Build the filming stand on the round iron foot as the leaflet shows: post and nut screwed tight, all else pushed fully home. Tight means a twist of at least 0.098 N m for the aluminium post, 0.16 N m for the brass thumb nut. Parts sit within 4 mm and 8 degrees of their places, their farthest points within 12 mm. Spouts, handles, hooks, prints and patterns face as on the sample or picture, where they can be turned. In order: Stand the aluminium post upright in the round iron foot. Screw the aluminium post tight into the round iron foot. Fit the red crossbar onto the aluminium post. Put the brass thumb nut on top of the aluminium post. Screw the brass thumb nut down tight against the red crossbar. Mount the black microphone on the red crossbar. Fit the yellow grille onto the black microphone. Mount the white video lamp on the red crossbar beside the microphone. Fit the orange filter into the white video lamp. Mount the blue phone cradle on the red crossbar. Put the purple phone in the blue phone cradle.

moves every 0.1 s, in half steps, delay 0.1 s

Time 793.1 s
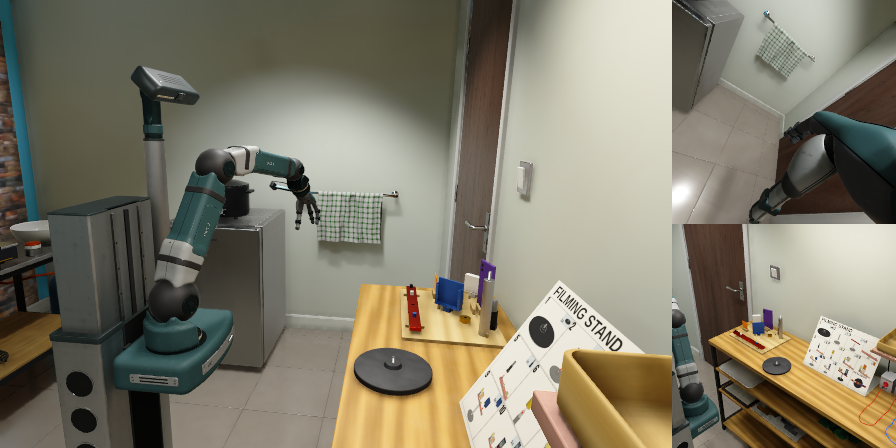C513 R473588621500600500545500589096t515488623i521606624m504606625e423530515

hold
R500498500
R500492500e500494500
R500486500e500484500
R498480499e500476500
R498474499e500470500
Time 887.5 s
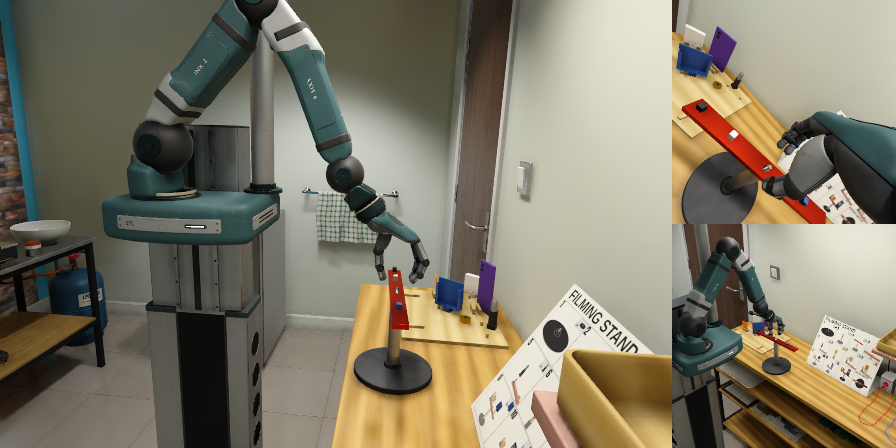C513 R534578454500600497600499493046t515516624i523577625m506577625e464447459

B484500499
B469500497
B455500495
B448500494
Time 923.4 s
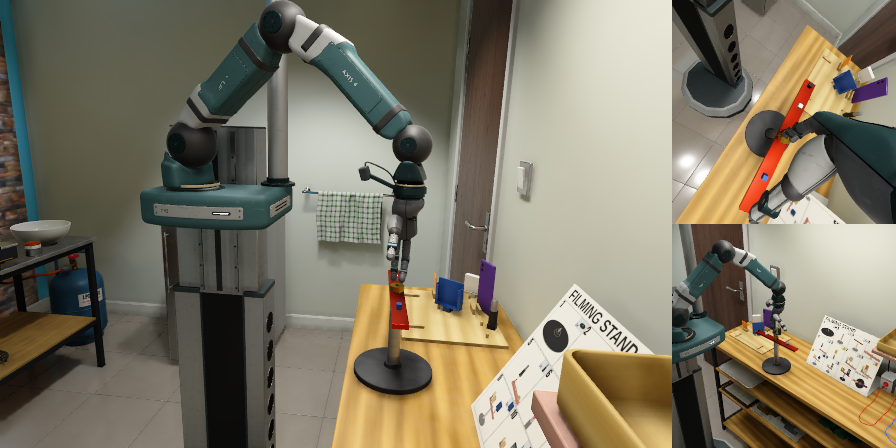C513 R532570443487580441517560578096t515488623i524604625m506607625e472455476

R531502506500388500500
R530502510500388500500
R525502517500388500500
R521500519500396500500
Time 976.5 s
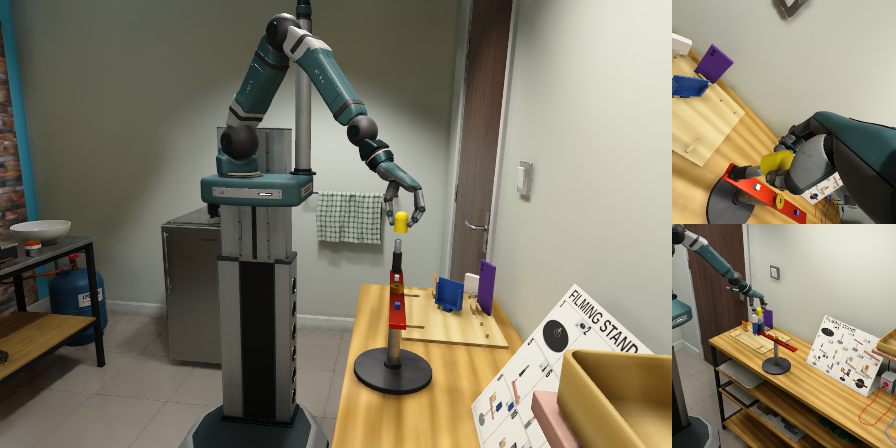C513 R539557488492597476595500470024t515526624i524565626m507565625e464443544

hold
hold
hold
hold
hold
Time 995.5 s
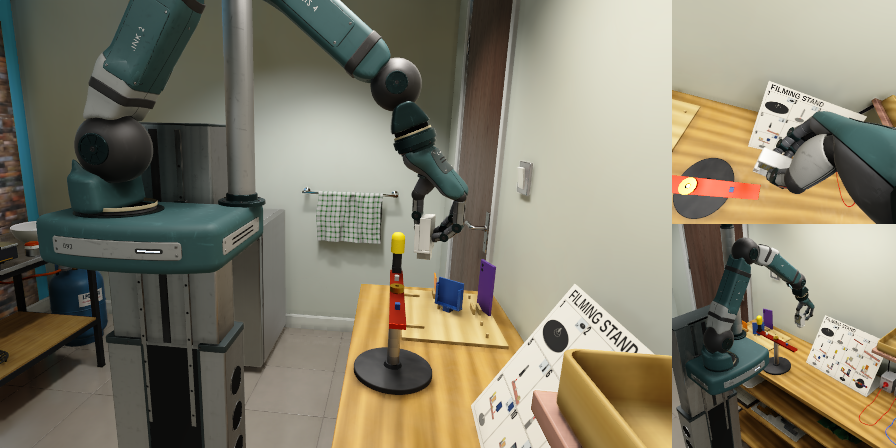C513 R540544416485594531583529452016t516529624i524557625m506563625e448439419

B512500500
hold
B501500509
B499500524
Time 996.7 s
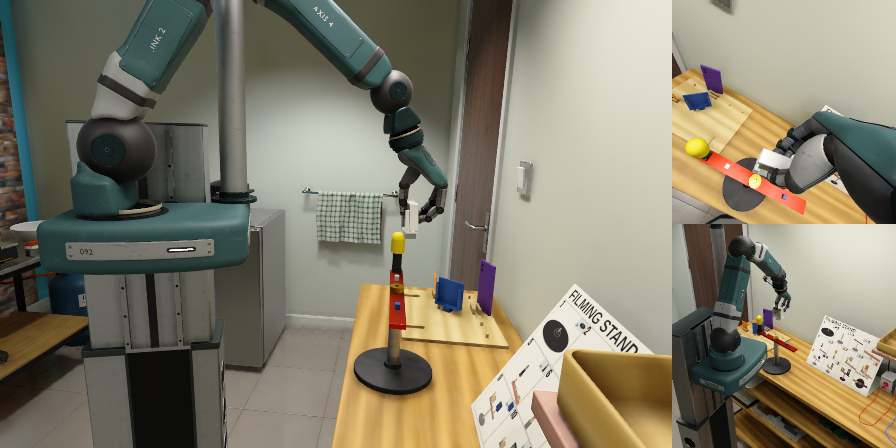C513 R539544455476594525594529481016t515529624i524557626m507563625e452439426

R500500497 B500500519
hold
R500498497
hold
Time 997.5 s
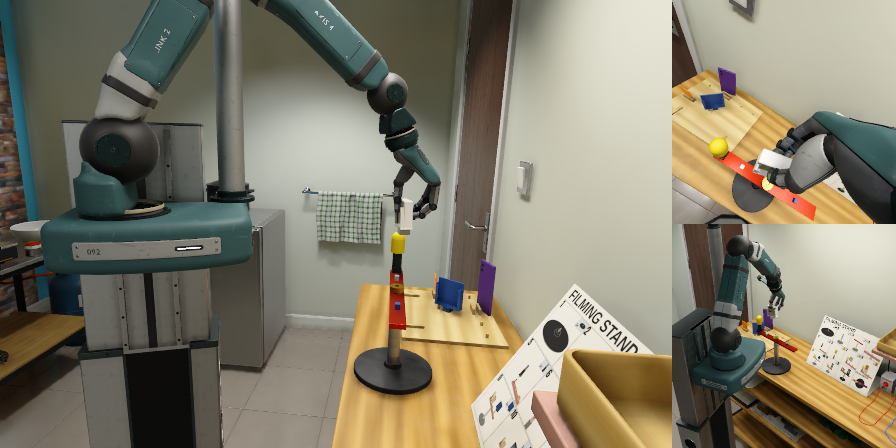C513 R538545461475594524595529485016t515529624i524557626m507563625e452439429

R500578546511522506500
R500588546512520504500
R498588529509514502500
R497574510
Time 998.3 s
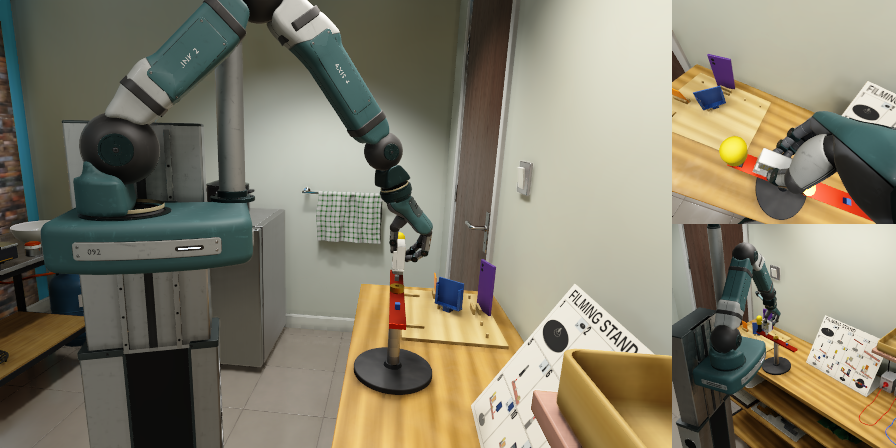C513 R538570471477590536590534473016t515528624i524557626m507563625e466450436

R498498499
hold
hold
R499506502499498502500
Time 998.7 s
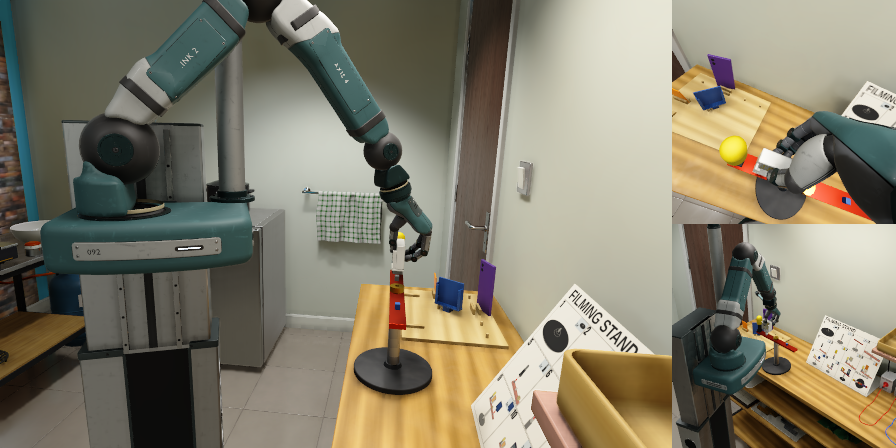C513 R538570471477590536590534473016t515528624i524557626m507563625e466449436

R499514502498496503500t503509498
R500518500499496502500
R500516500
hold
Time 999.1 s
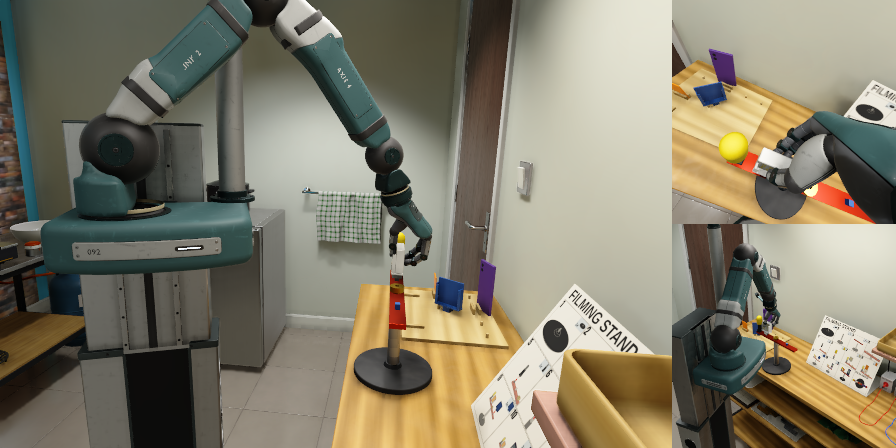C513 R538573471475590534590535475016t516528624i524557626m507562625e468451437

R500502500
R500500500500500500500
hold
Rt502512497i498491496m499496498
R498506499t502519494i497487495m499493497
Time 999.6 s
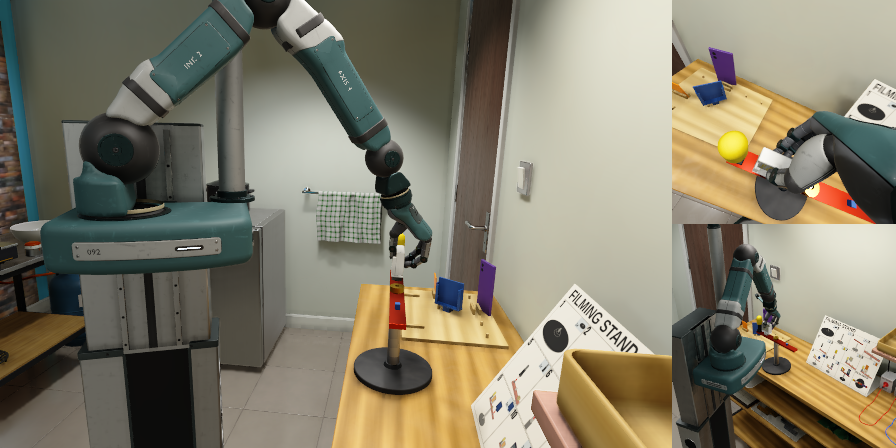C513 R538574471475590534590535475016t516528624i524557625m507562625e468452437

R498514499t502521493i497486494m499492496
R500518500t503521493i497485494m499491496
R500520500m499492497
R498526499t502523493i498487495
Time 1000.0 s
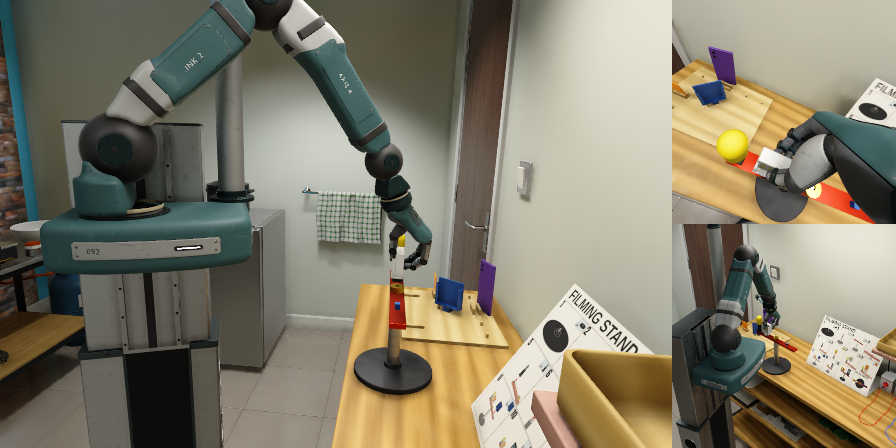C513 R538575472476591535591534475015t516528624i523555625m506560623e469452437

R497530498t501524493i498490497m500493498
R497528498
hold
hold
R496510499
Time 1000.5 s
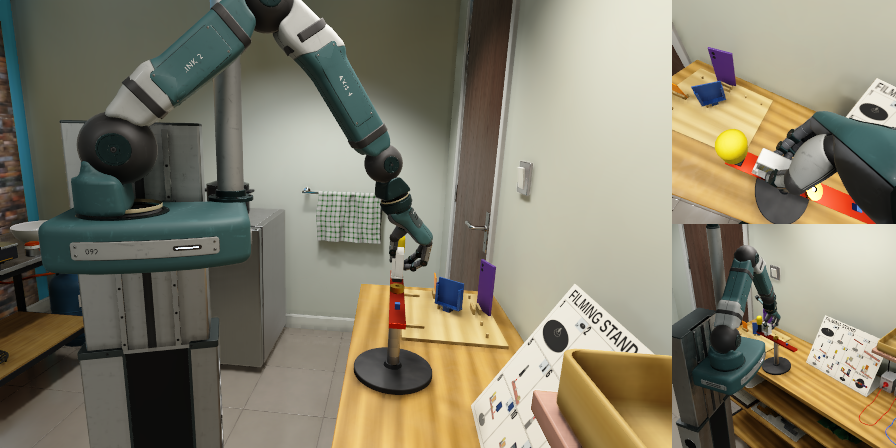C513 R539576471477591535591533475014t516526625i523553625m506558623e470453438

R496496499
R496494499
hold
hold
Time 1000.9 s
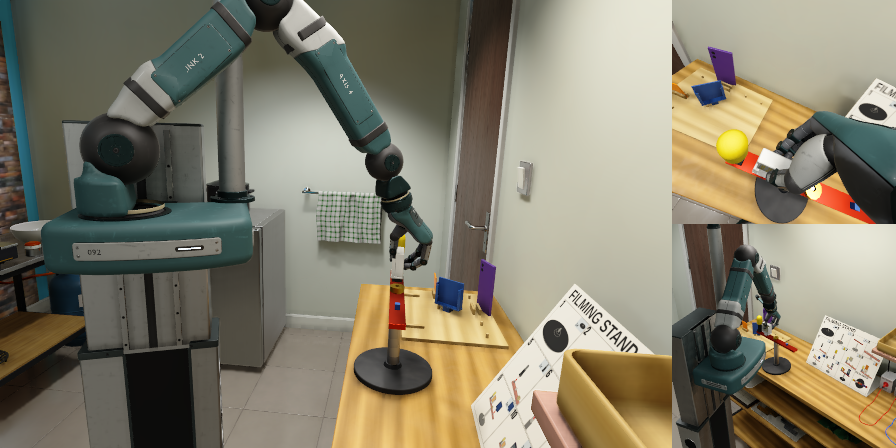C513 R539575471476591535591534475015t515527625i523555625m507559624e469452437

Ri498489495m499492496
hold
R497496500
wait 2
R497498500t501512497i499495498m500496498
Rt500499500i500499500m500499500
R497500500t500498500i500502500m500502500
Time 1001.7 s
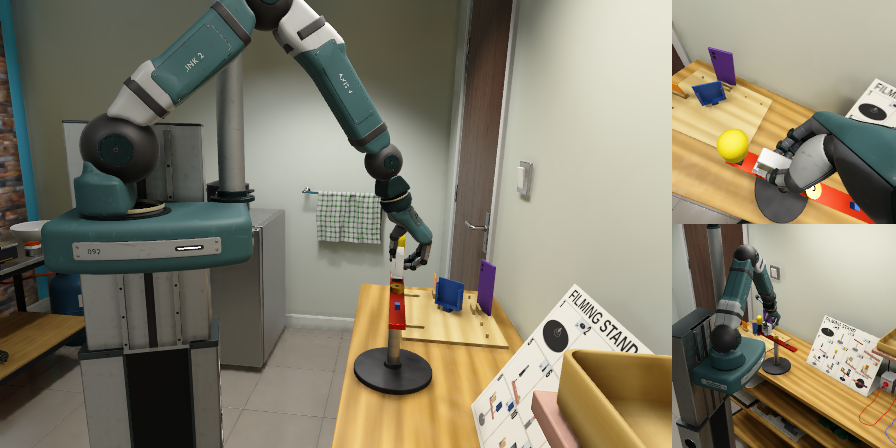C513 R539575471476591535591534475015t516527625i524555625m507559624e469452437

R497496500t500496500i500504500m500505500
R497484500t500493499i500514500m500511500
R499468502i500515500m500510501
R499444502t500499500i500510500m500506501
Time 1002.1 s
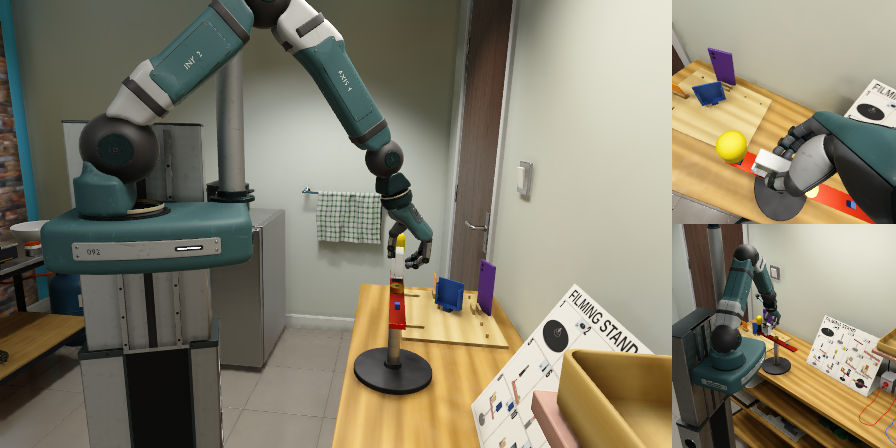C513 R538573471475591535590534475030t515521624i524564625m507567624e468452437

R498424503t500502500
R499418502t500503500
R499424502
R500454500
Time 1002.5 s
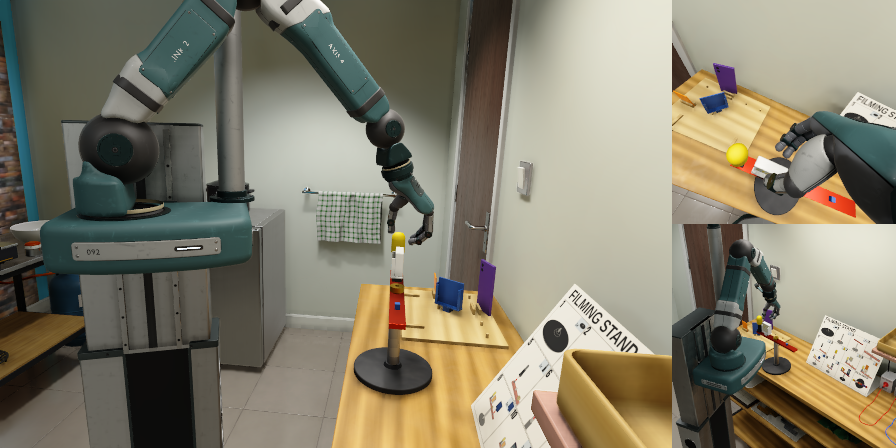C513 R538557471475591535590534475034t516521624i524571625m507571625e461445434

R500484500
hold
hold
B500500499
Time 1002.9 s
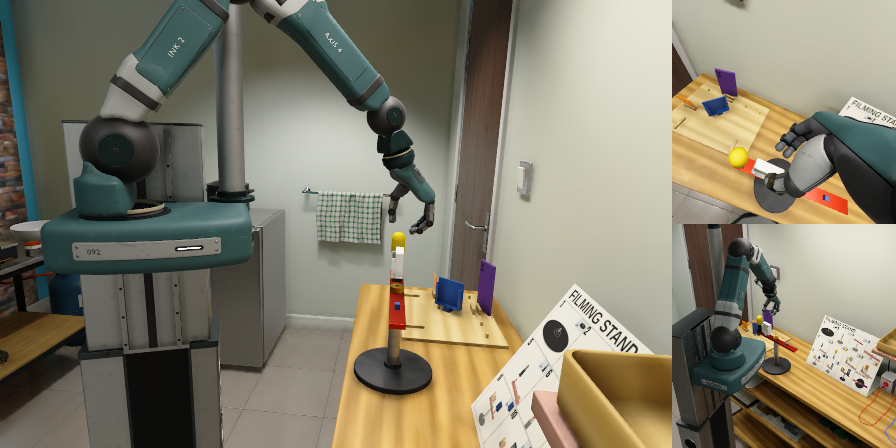C513 R538553471475590534590535475034t516522624i524571625m507571625e458443433

B500500491
R500500500 B500500476
R501500498 B500500458
R501500496 B500500444
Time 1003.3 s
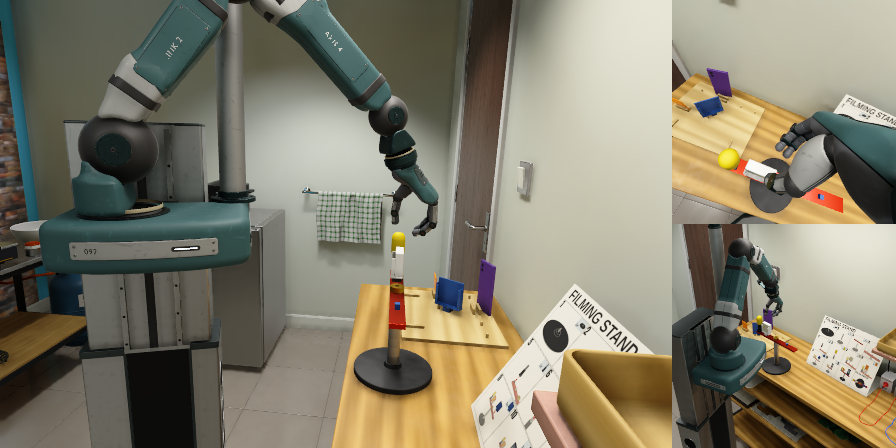C513 R540554466477591535589535471034t516522624i524571625m507571625e458443432

B500500436
B500500432
B500500434
B500500440
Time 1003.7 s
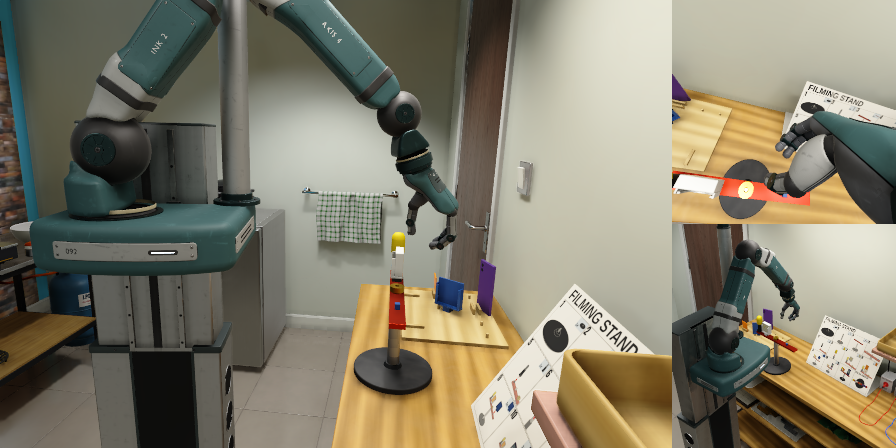C513 R544554440484591539582535454034t516522624i524571625m507571625e457443423

B500500452
B500500467
B500500485
R500500503 B497500497
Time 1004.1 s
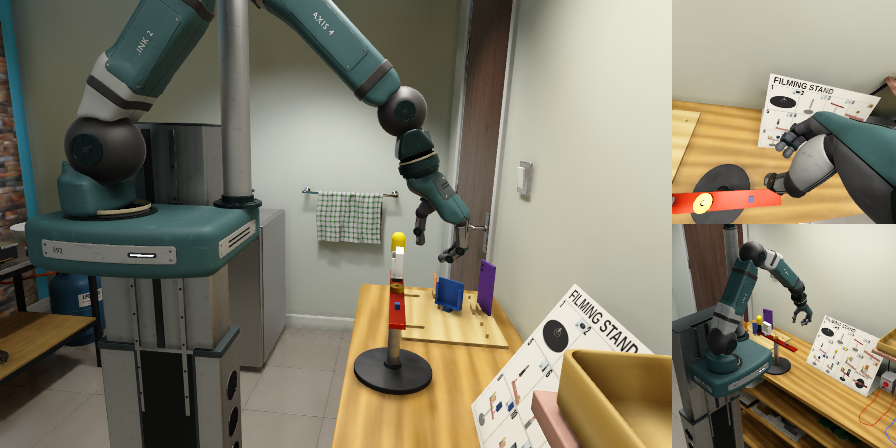C513 R544554422489590541575535444034t516522624i524571625m507571625e455443416

B491500501
B483500501
B474500500
B467500500
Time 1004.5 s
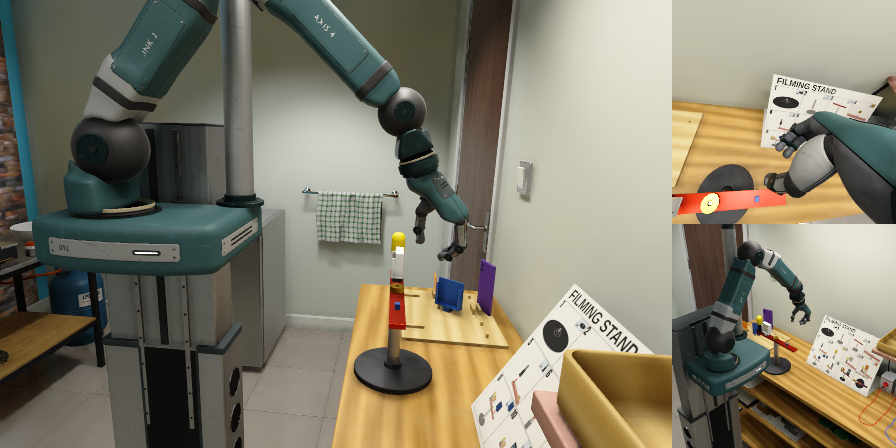C513 R544554427489590541575535444034t516522624i524571625m507571625e456443420

B460500500
B453500500
B447500499
B442500499
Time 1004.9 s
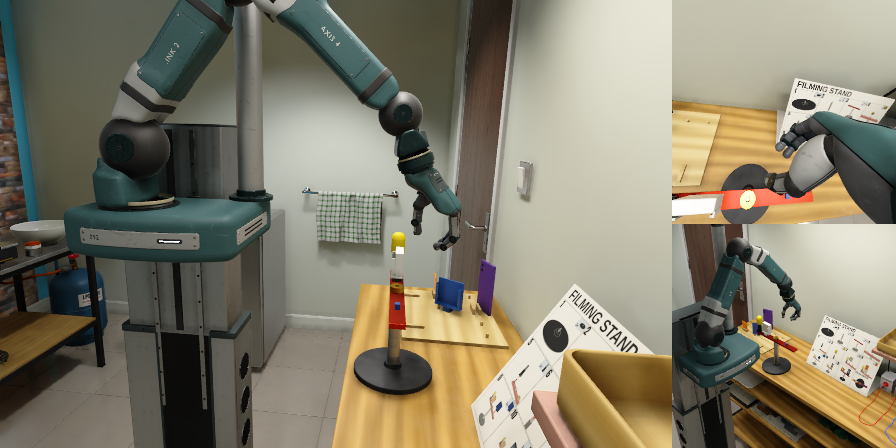C513 R546554445489590541575535444034t516522624i524571625m507571625e458443436

B438500499
B434500499
B431500499
B429500499
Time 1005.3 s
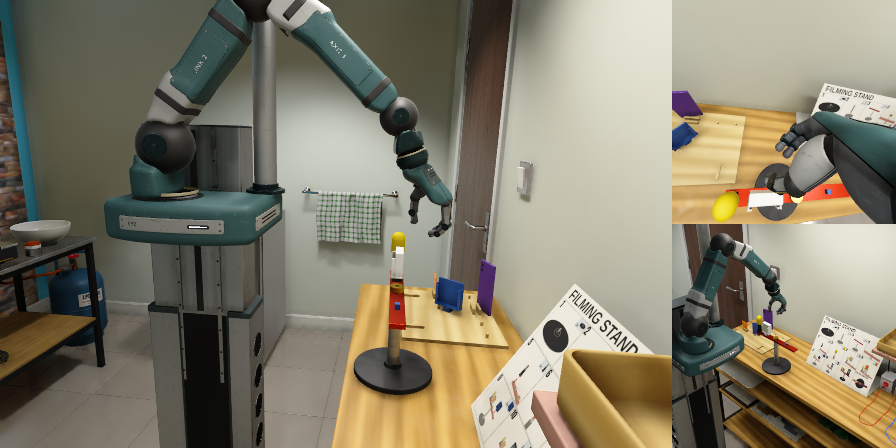C513 R549554472489590541575535444034t516522624i524571625m507571625e460443462

B428500499
B428500499
B428500499
B429500499
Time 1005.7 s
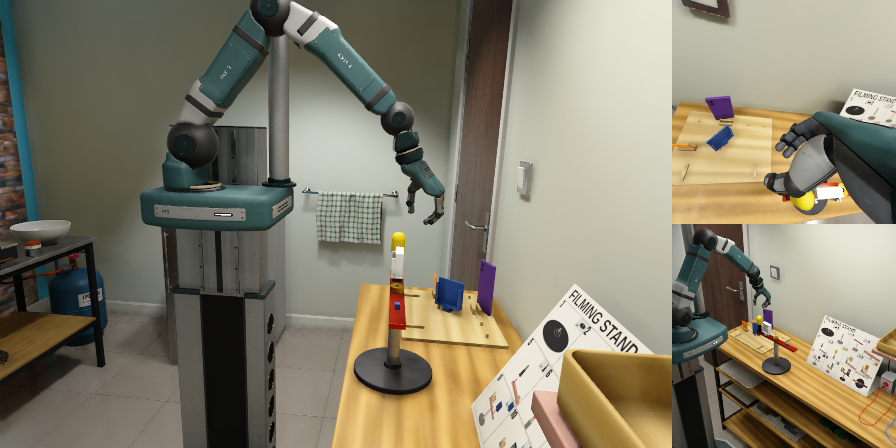C513 R553554506489590541575535444034t516522624i524571625m507571625e465443501

B432500499
B436500499
B440500499
B445500499
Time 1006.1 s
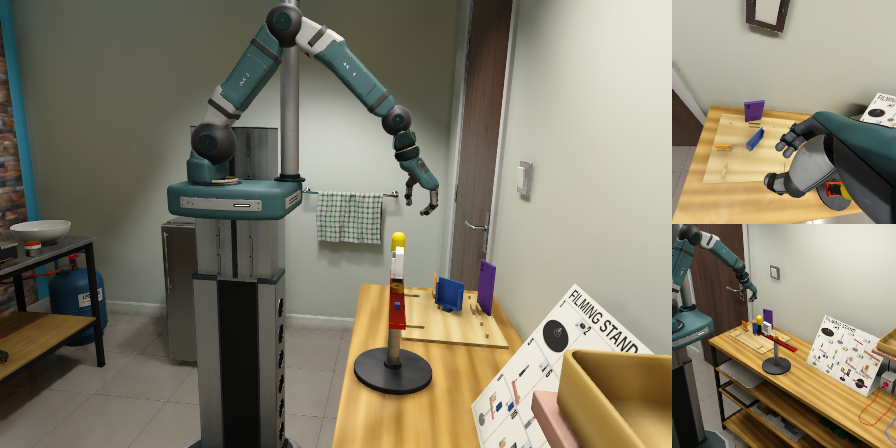C513 R556554531489591541575535443034t516522624i524571625m507571625e467443522

B450500499
B456500499
B463500499
B471500500
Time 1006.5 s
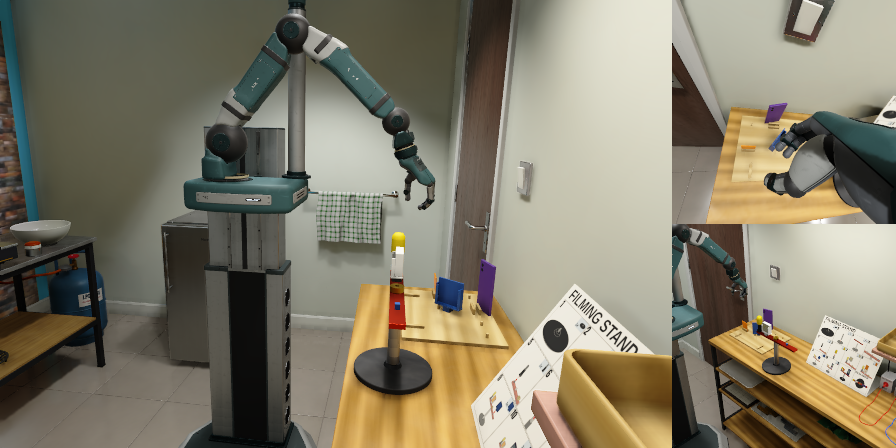C513 R559554551489591541575535443034t516522624i524571625m507571625e470443544

B479500500
B486500500
hold
hold
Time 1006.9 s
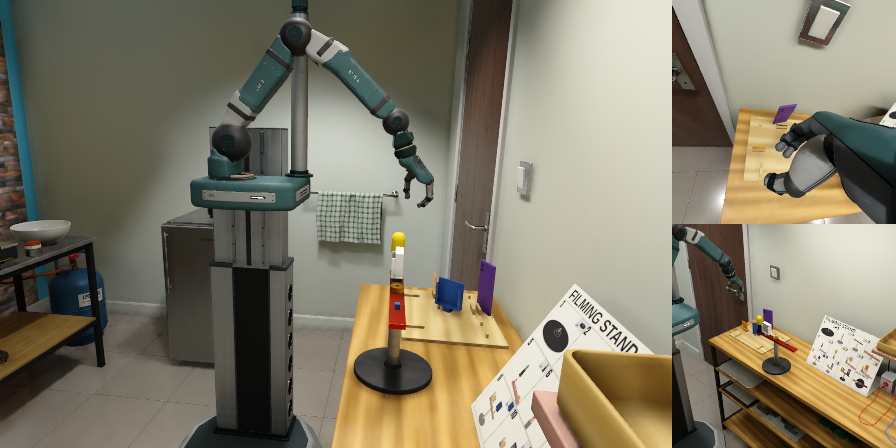C513 R560554559489591541575535443034t516522624i524571625m507571625e471443553

hold
hold
hold
R513532503495488494500t500504500i500497500m500497500
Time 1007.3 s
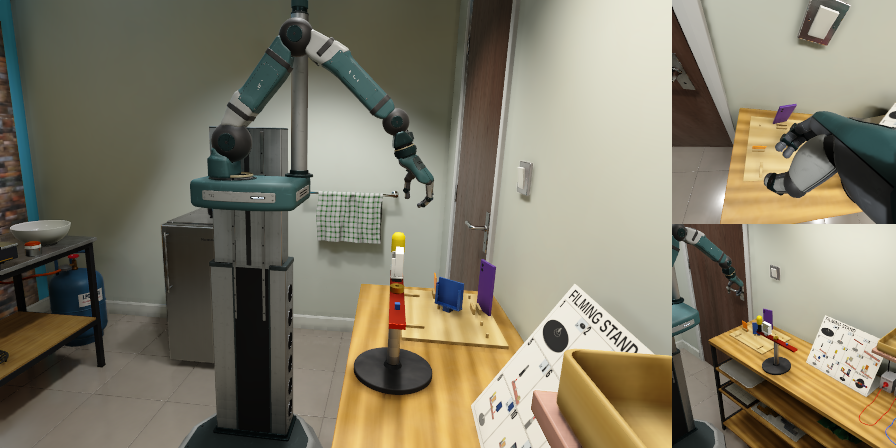C513 R560554559489590541575535443034t516522624i524571625m507571625e471443554

R529564502491476488500i500498500m500499500
R540590503487468485500i500497500m500498500
R546604505483464482500t500505499i500497499m500497499
R546608505480462480500t499499500i500501500m500501500
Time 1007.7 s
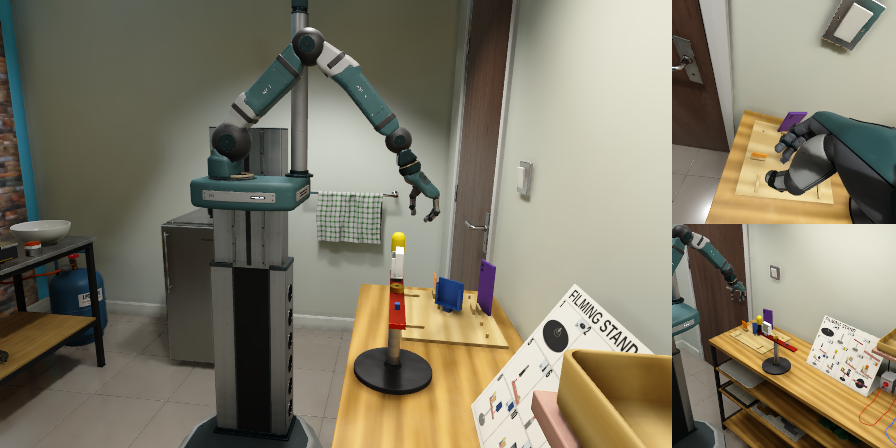C513 R568571560491595530588522458026t516526624i524567625m507568625e483453554

R545610504479462479500t500506499i500497500m500498500
R545612504479464479500t500499501i500501501m500501501
R542610504479468481500t500505499i500498499m500497499
R528600503485478486500t500497500i500501500m500500501
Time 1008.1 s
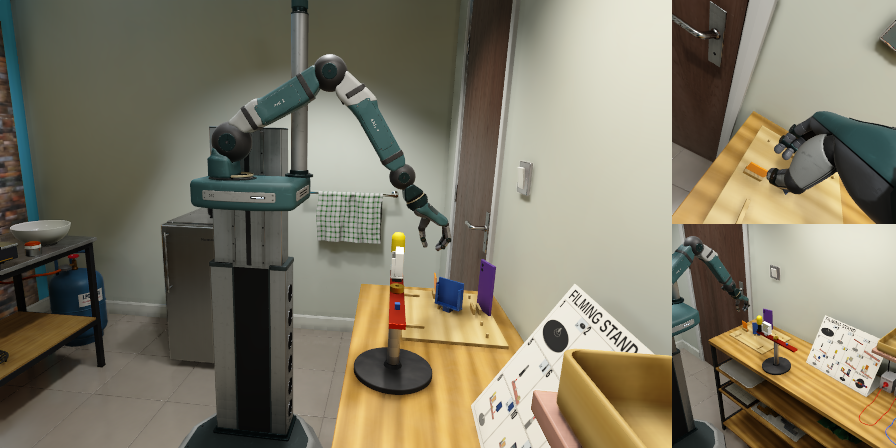C513 R576592560497599515598506479024t515528624i524567625m507568625e494466555

R514582501492488491500t500497500
R506548499m500501501
hold
R500500500
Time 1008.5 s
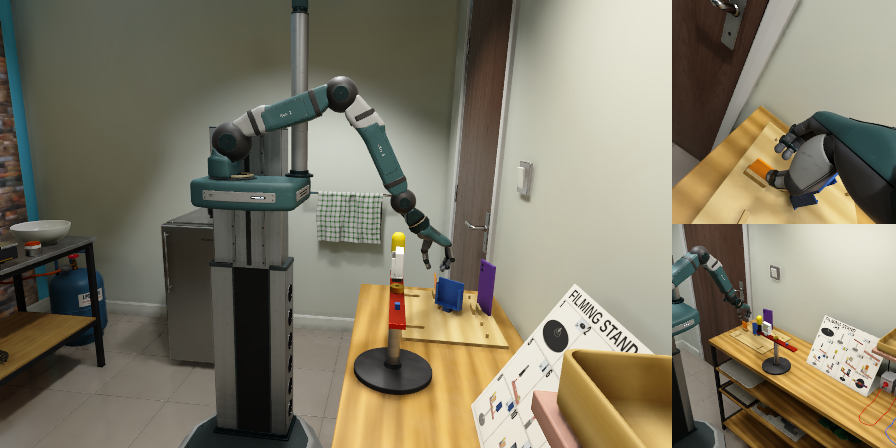C513 R580606560501600510599500487026t515526624i524567625m507568626e502480555

hold
R500504500t500504500i500495500m500494499
R503522500
R504540501i500495500m500495500
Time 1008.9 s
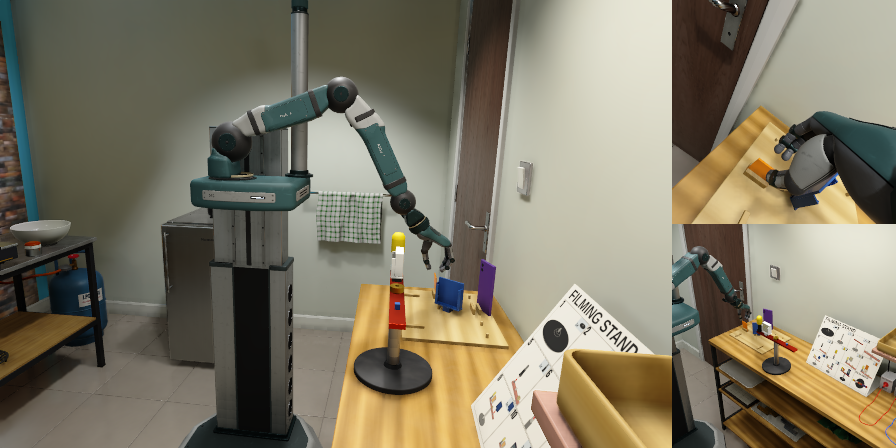C513 R580607560501599510599500487022t515528624i524565625m507565625e502480555

R503538500t500503500
R500524500t499500500i500499500
R498510499t500506499i499496499m500497499
Rt500501500i500499500m500499499
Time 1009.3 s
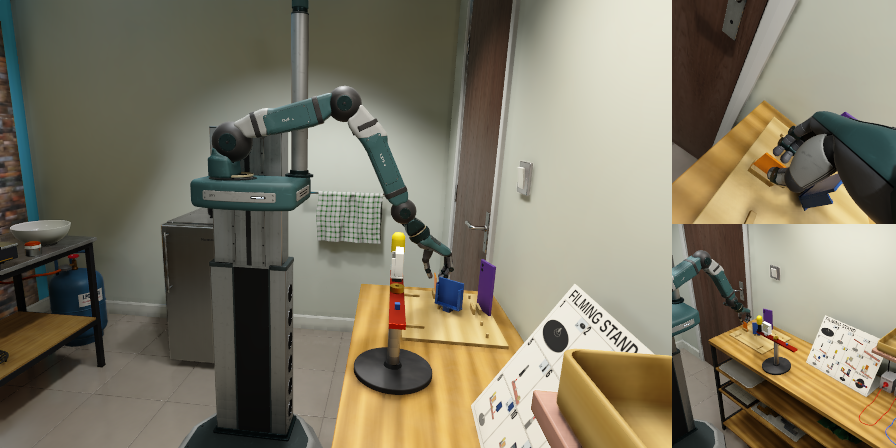C513 R580614560501599510599500487016t515531624i524562625m507561626e505486555

R500500500t501507498i500496499m500496498
Rt500500501i501500500m499500500
Rt500505499i500498499m500498499
Rt499497501i500503500m500503501
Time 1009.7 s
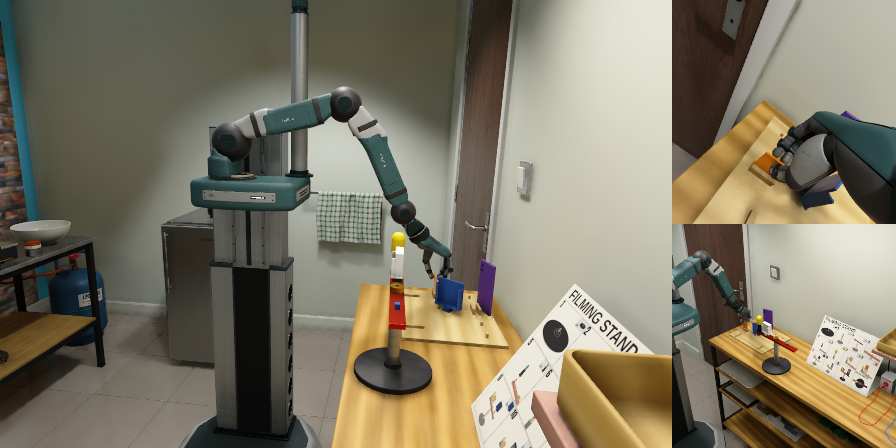C513 R580614560501599510599500486008t516535624i524559625m506559624e505487555

Ri500503501
hold
Rt500503501i500497501m500496501
Ri500495500
Rt500505500i500494500m500495500
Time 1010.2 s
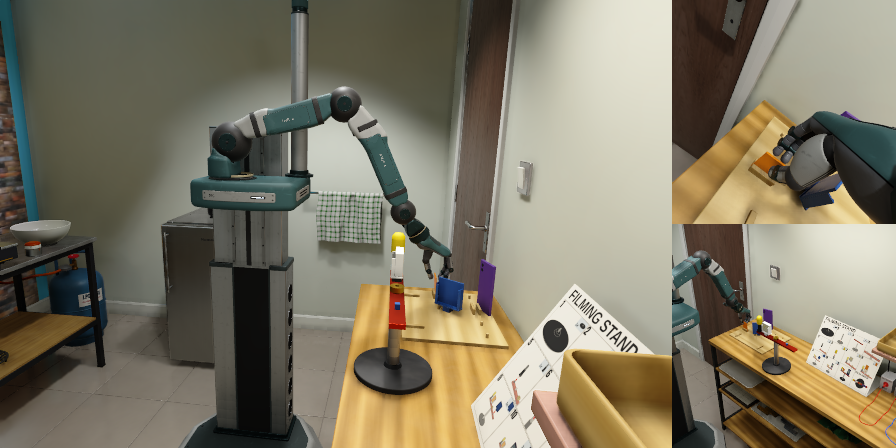C513 R580614560501599510599500486012t515533624i524561626m506560625e505487555

Rt500506500i500494500m500494500
Rt500505500i500494500m500494500
hold
Rt501507497i499496498m500497498
